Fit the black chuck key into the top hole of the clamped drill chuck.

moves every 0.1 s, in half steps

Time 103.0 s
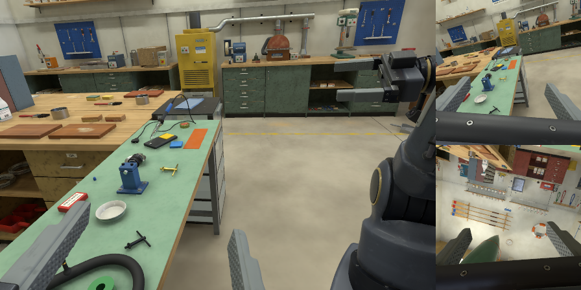C525 R559524376406507534469530410110e568489302 L487532284494507600595532503110e556488211

R500500500500500500460
R491504508499498498460e509500495
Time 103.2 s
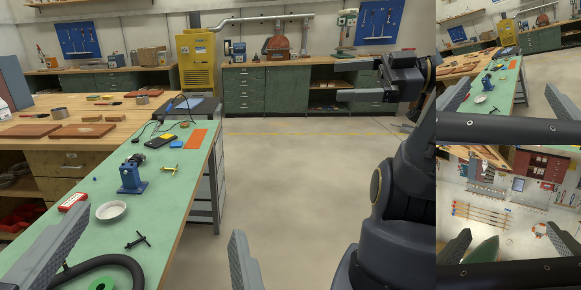C525 R559525376406507534469530410110e568489302 L487532284494507600595532503110e556488211

R473512518499496496460e525500489
R449522533498490491500e533496498 L501498502
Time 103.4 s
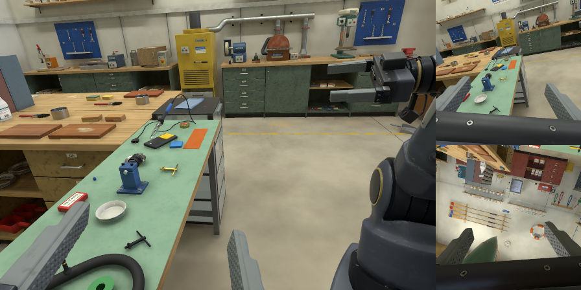C525 R555526378406509532472530409097e570489301 L487532284494507600595532503110e556488211

R426534542498486488460e531488521
R411542547498482486460e531482542
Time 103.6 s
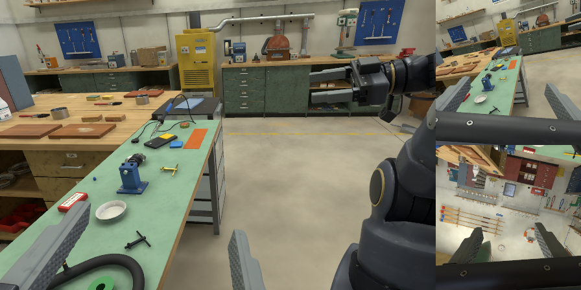C525 R547530383404514526479530407069e574487303 L487532284494507600595532503110e556488211

R409544541497480484460e531478555
R406548535497478484469e534478568
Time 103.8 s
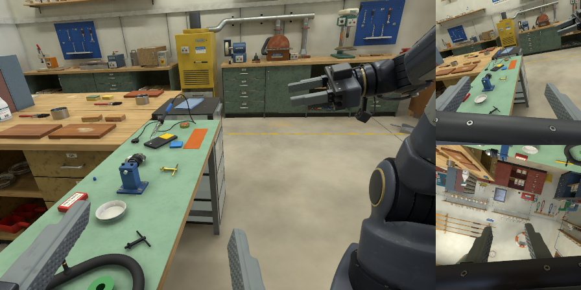C525 R539534386404518520486530406047e577485309 L487532284494507600595532503110e556488211

R405550528497476484500e536480580
R402556523497474484500e536484592
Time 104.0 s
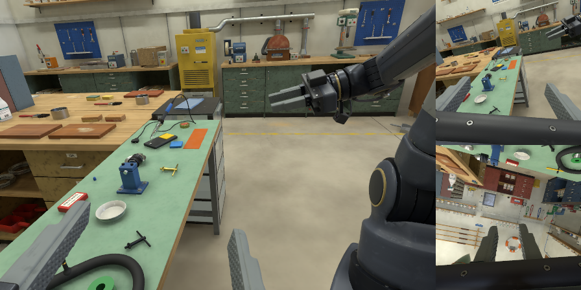C525 R526540390404526508500530404030e581483317 L487532284494507600595532503110e556488211

R405556518498474486500
R407556511498476486500
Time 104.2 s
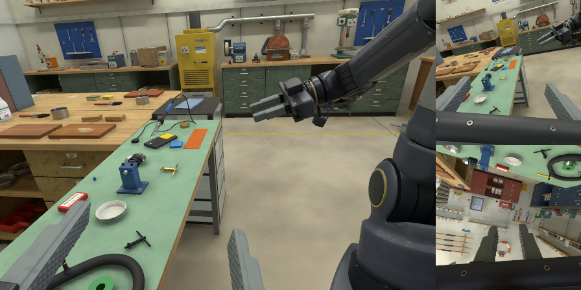C525 R516546391405530499510529405030e585482328 L487532284494507600595532503110e556488211

R407558505497476484500
R406562501499474483500
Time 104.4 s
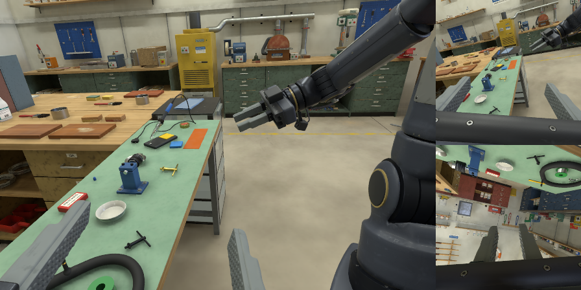C525 R506553392407536490521527406030e589482341 L487532284494507600595532503110e556488211

R407564498500474484500
R411564491500478484500
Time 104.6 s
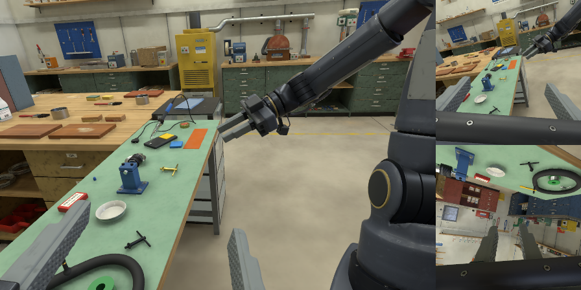C525 R496560391411541481531525408030e592485356 L487532284494507600595532503110e556488211

R412566488500480484500
R413566484500480484500
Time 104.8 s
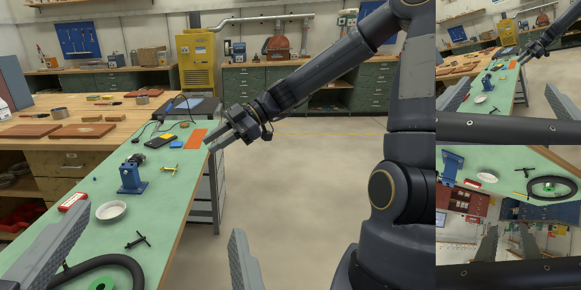C525 R487567390415546474539523411030e592491371 L487532284494507600595532503110e556488211

R414570482499482483500
R418572478500486482500
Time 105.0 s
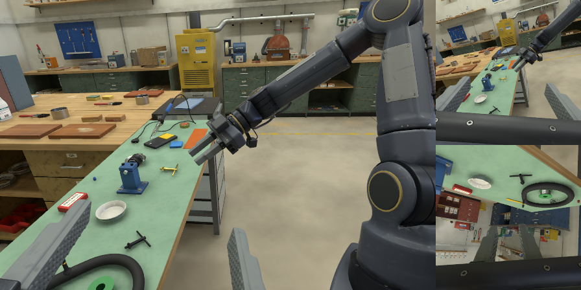C525 R478574388420551468546519413030e588498384 L487532284494507600595532503110e556488211

R420574474500486482500
R422574469500488482500
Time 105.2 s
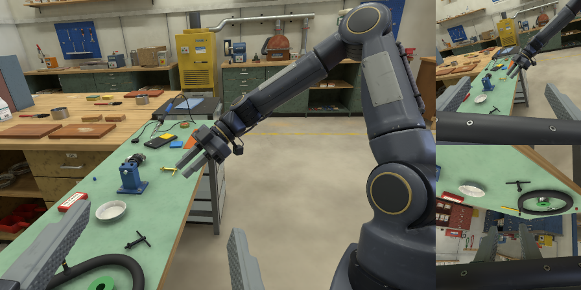C525 R469582385425556464552516416030e579504391 L487532284494507600595532503110e556488211

R425578467499488480500
R432578463498486479500
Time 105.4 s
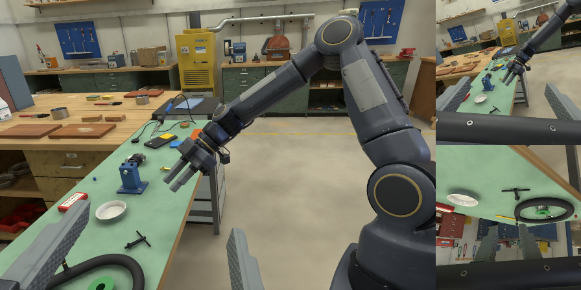C525 R461591381431561460557511418030e568509395 L487532284494507600595532503110e556488211

R439580460496482477500
R456568464496482480500
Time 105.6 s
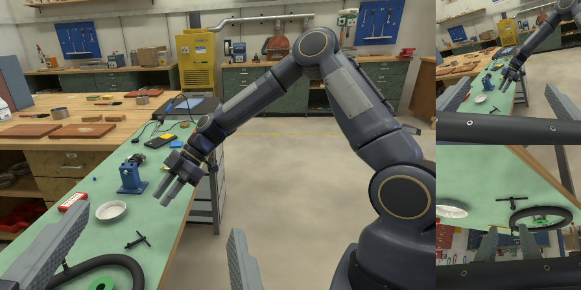C525 R455599377440566455563505423030e556514396 L486532284494507600595532503110e556488211

R475550474497484484500
R491526487498490491500
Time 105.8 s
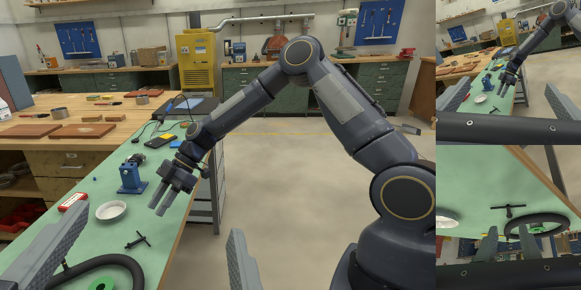C525 R452604375445568451567500426030e549517395 L486532284494507600595532503110e556488211

R498510494
hold
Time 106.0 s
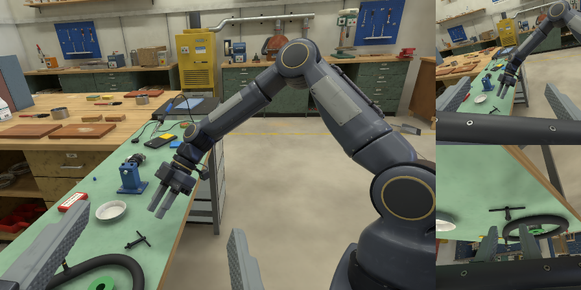C525 R452604374446568450568500427030e547519395 L487532284494507600595532503110e556488211

hold
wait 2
R503498497
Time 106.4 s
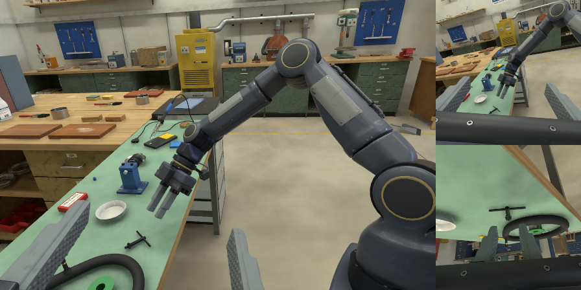C525 R452604374446568450568500427030e547519395 L487532284494507600595532503110e556488211

R503496497
hold
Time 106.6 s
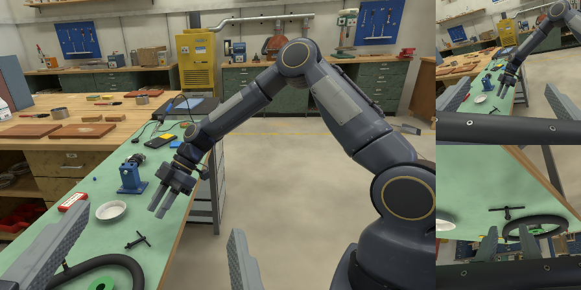C525 R452604374446568450568500427030e547518395 L487532284494507600595532503110e556488211

hold
R497500497
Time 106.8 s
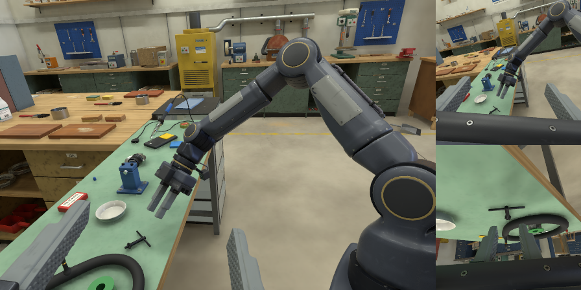C525 R452604374446568450568500427030e547518395 L487532284494507600595532503110e556488211

R484508485
R470520471
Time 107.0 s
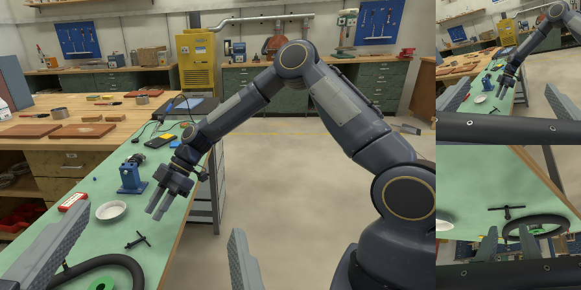C525 R450605372446568450568500427030e546519395 L487532284494507600595532503110e556488211

R458528462
R456534461
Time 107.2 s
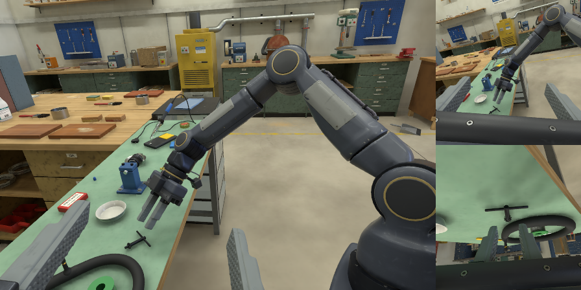C525 R445609368446568450568500427030e541522394 L486532284494507600595532503110e556488211

R464538467500502500500
R478540477
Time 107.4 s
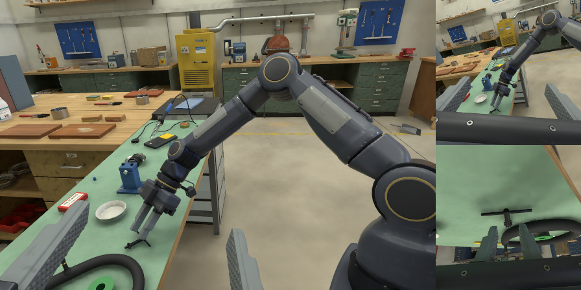C525 R442613365446568450568499426030e536525393 L486532284494507600595532503110e556488211

R488530489
R496520495
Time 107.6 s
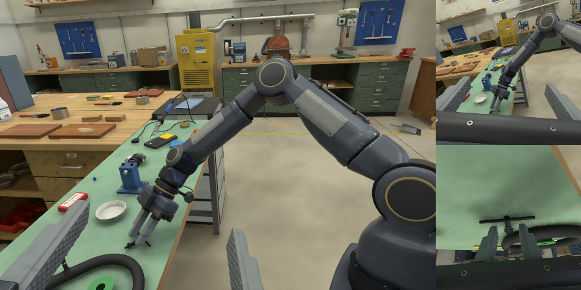C525 R440617364446568450568500426030e534528393 L486532284494507600595532503110e556488211

R500510497
hold
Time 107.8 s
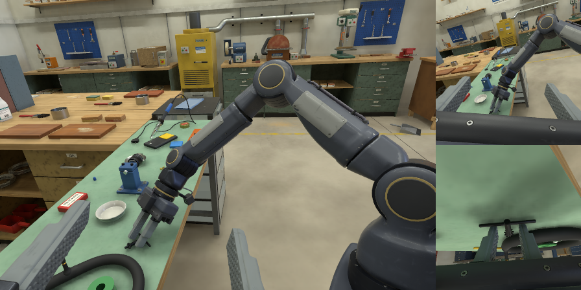C525 R440617364446568450567500426030e534529393 L487532284494507600595532503110e556488211

hold
R503498500500500500470
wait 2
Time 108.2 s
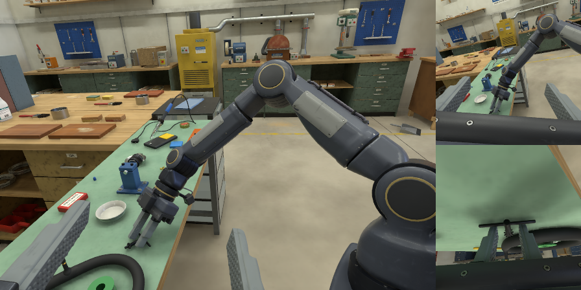C525 R440617364446568450567500426030e534529393 L487532284494507600595532503110e556488211

hold
hold
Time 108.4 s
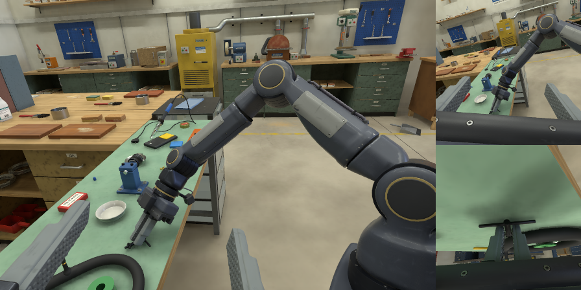C525 R440617364446568450567500426012e534529393 L487532284494507600595532503110e556488211

hold
hold
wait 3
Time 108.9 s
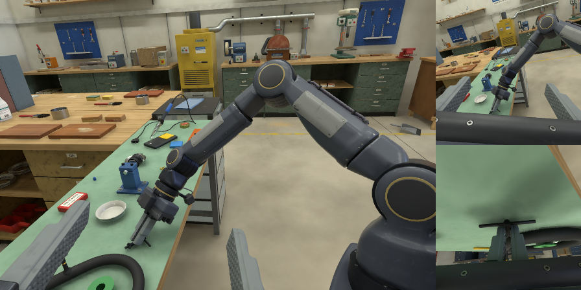C525 R440617364446568450567500426007e534529393 L487532284494507600595532503110e556488211

R501484502
R500466506504498502500
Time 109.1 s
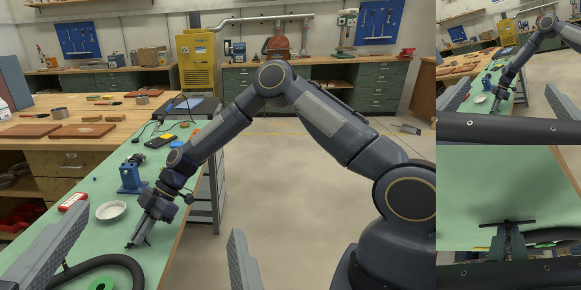C525 R440616364446568450567500426007e534528393 L486532284494507600595532503110e556488211

R497446521519490513500
R493434535535480523500
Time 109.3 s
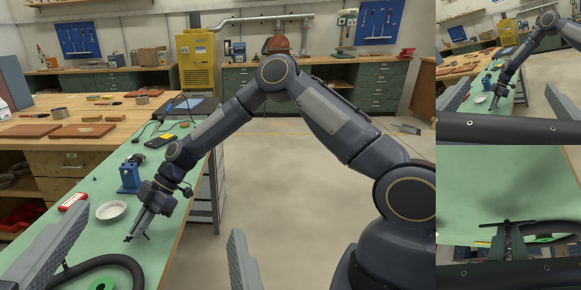C525 R440611366445569453570506428007e536524392 L486532284494507600595532503110e556488211

R490432550547472528500
R488434563554468530500e527472498
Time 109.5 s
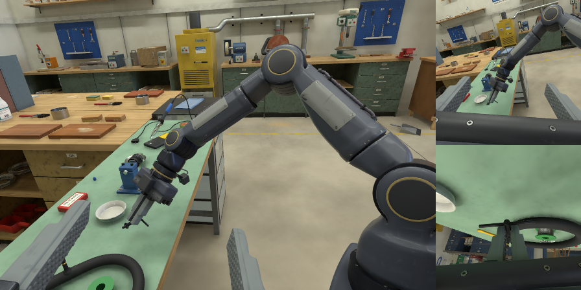C525 R439606369443570457573520435007e538520391 L487532284494507600595532503110e556488211

R487440574557466530500e524482503
R486444580559464529500
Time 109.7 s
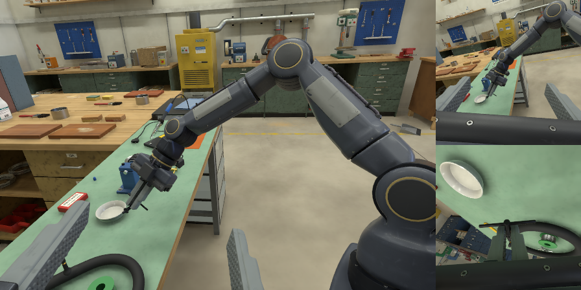C525 R437598379439572466577545455007e541518391 L487532284494507600595532503110e556488211

R486452580559464523500
R485454584562466521500
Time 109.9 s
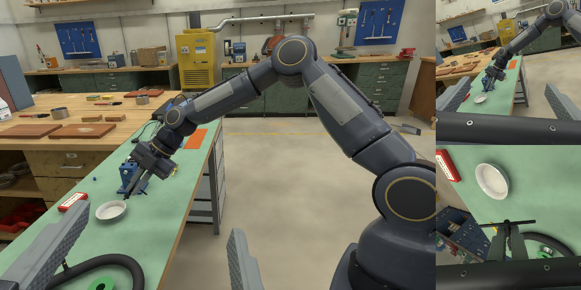C525 R436593387437573473577559477007e543517391 L487532284494507600595532503110e556488211

R484458587564464519500
R486462588562464518500
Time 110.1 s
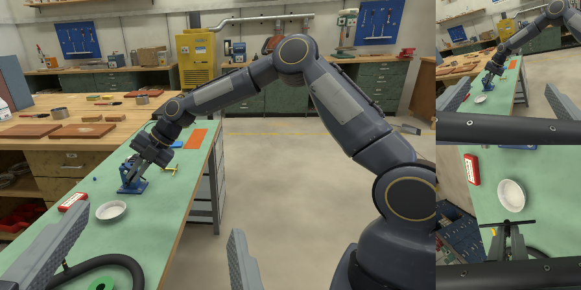C525 R434588396434573482574567502007e544516391 L486532284494507600595532503110e556488211

R485468591561466514500
R484470592564466511500
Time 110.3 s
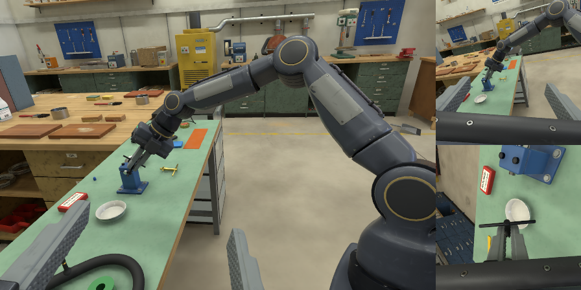C525 R432585406432573490569568526007e544517392 L487532284494507600595532503110e556488211

R484474592566464507500
R484478592566464504500
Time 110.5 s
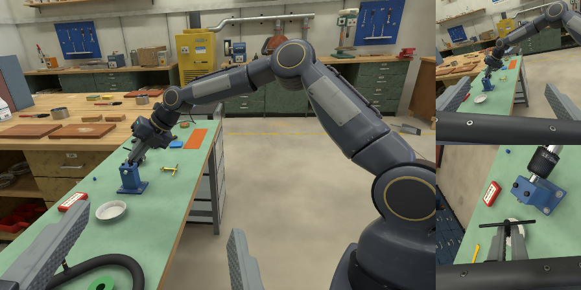C525 R430583413431572496564563545007e543519393 L487532284494507600595532503110e556488211

R484486592565466503500
R484494590565468500500
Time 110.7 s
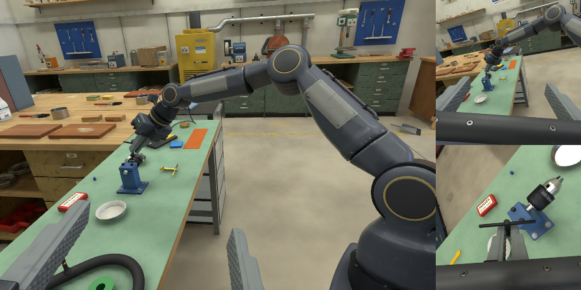C525 R428581426430571506553546571007e541522394 L487532284494507600595532503110e556488211

R482502586566468497500
R480510582563468494500
